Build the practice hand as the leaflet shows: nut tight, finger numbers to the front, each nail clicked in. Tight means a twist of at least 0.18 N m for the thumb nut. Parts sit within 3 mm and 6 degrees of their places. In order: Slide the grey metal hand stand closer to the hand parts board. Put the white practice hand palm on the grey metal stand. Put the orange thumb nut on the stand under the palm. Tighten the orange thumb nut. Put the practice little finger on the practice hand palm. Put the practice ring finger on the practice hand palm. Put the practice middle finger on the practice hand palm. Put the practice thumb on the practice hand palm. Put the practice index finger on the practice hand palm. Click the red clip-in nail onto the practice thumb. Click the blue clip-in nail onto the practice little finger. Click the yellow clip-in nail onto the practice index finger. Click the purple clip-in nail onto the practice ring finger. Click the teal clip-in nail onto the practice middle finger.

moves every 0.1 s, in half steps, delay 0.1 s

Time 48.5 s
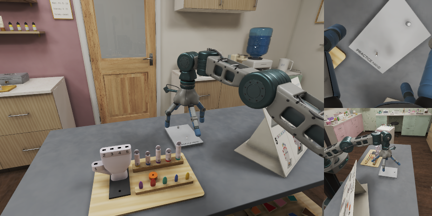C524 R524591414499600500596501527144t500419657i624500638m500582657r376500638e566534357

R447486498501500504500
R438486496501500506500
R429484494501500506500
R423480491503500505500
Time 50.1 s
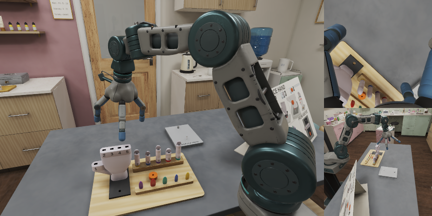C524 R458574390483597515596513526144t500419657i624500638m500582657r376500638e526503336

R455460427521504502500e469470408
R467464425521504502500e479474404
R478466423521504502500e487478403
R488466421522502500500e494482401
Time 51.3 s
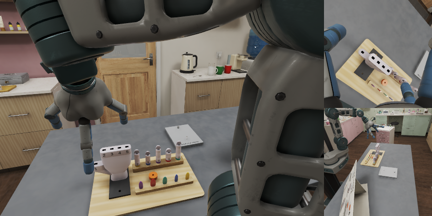C524 R454554346481581556597506524144t500419657i624500638m500582657r376500638e527492281

R543484459514502497500e531504451
R540486464512502498500e528504458
R534488469512502498500e524502465
R530490476510502498500e521502471
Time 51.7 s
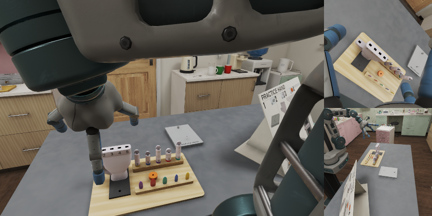C524 R462550337482575564597503524144t500419657i624500638m500582657r376500638e535493270

R525492481507502496500e516502478
R520494486e511502484
R513498491504502499500
hold
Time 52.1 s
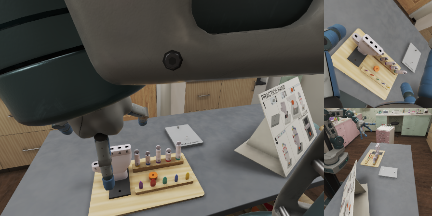C524 R468548333483571568597500524144t500419657i624500638m500582657r376500638e540493265

R502500500
hold
hold
R498516509t500512500m500487500
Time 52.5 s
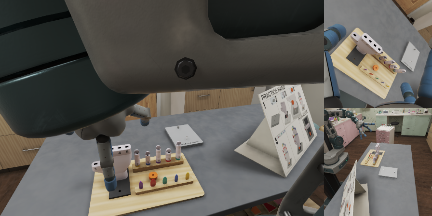C524 R469548332484570569597500523144t500419657i624500638m500582657r376500638e540493264

R494536522
R492554532t500512500m500487500
R491566538t500504501m500494501
R491576545t500516500i498500502m500477500r502500502
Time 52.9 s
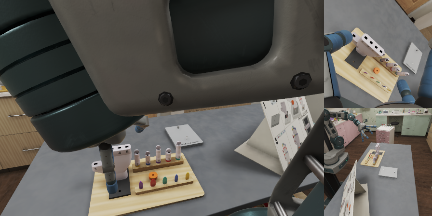C524 R467557337484570569597500522118t500432657i624500638m500568657r376500638e538493266

R489584549498498500500t500505500i500500499m500492500r500500499
R488584551t500517498i498500502m500475497r502500502
R489580549t500495500i501500499m500509500r499500499
R491568545
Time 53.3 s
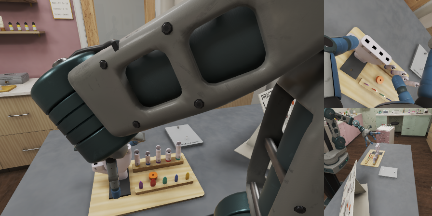C524 R465574347484571569597500523084t500446657i623500639m500549657r377500639e528492273

R492554540t500490500
R492538532
R495526524
R496512513
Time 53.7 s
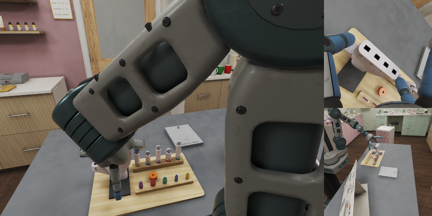C524 R463584355484571568597500523109t500436657i624500638m500564658r376500638e518493280

R499504504
hold
Rt500506500m500495499
Rt500512500m500489499
Rt500512500m500488500
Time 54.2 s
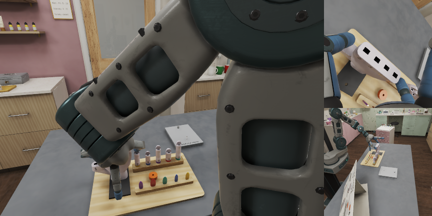C524 R463585356484571568597500523108t500437657i624500638m500563658r376500638e517493282

Rt500501500m500498500
Rt500509498i499500501m500485498r501500501
Rt500522495i496500504m500466492r504500503
Rt500534490i493500506m500451482r507500506
Ri492500506m500451481r507500506
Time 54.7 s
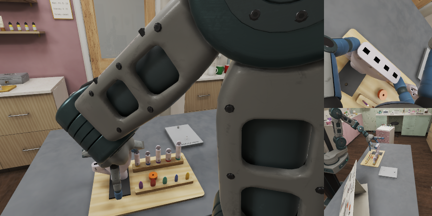C524 R463586356484571568597500523088t500447657i623500639m500554657r378500640e517493282

Rt500534490i493500505m500449480r507500505
Ri493500505r507500505
Ri493500505r507500505
Ri493500505r507500505
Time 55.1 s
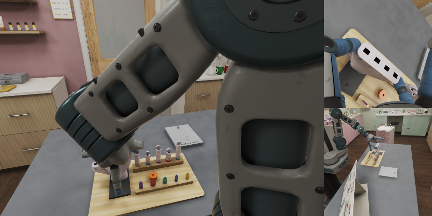C524 R463586356484571568597500523087t500448656i614500646m500554657r387500647e516493282

Ri493500505r507500505
Ri493500504r506500503
R500496500m500449479r503500501
R500490500
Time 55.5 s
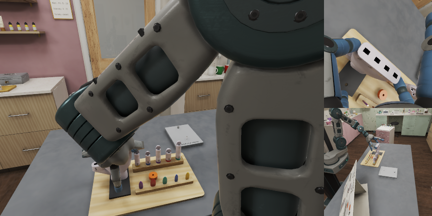C524 R463586356484571568597500523087t500448656i605500652m500554657r395500652e516493282

R500482500i497500501r505500502
R502474500i496500502r506500503
R502464500
R500456500
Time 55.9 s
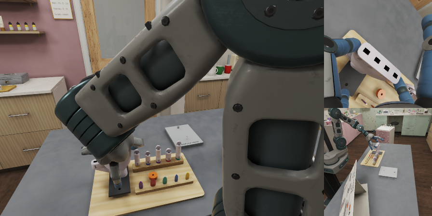C524 R463582356484571568597500523087t500448656i600500655m500554657r399500654e519493281

R500440500
R500424500
R508414509500498500500
R521412524
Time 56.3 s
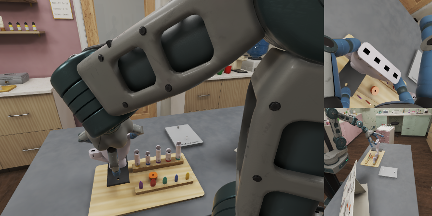C524 R463570356484571568597500523087t500448656i598500656m500554657r402500655e525492278

R542430549
R561462569
R571488582
R574498583500498500500
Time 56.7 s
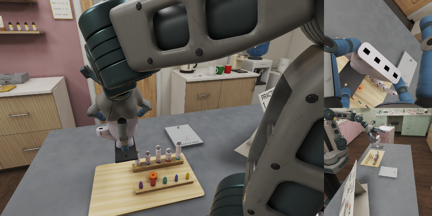C524 R471557365483571568597500524087t500448656i598500656m500554657r402500655e534493278

R573500581
R573502581
R574504583
R574506583
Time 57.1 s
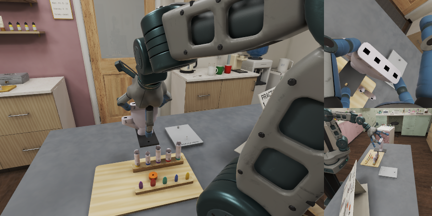C524 R486557382483571568597500525087t500448656i598500656m500554657r402500655e539493283

R573508581500498500500
R573512581
R573516581
R573520579
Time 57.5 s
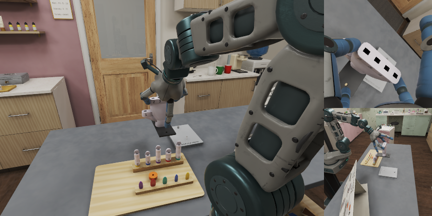C524 R501559400482572568597499526087t500448656i598500656m500554657r402500655e541493292

R571526578502498502500
R568536574
R560546564
R545552550500498500500
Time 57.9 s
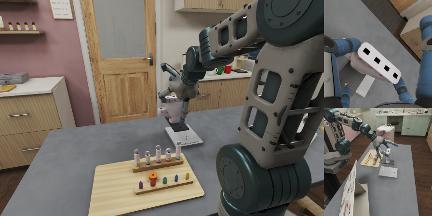C524 R516565416481571568596500527087t500448656i598500656m500554657r402500655e543492307

R529550531
R513544516
R505530505
R500514500
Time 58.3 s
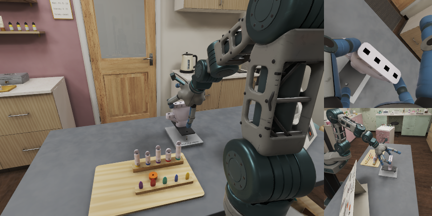C524 R523576424481571567596500528087t500448656i598500656m500554657r402500655e545493319

hold
hold
hold
hold
R502502500
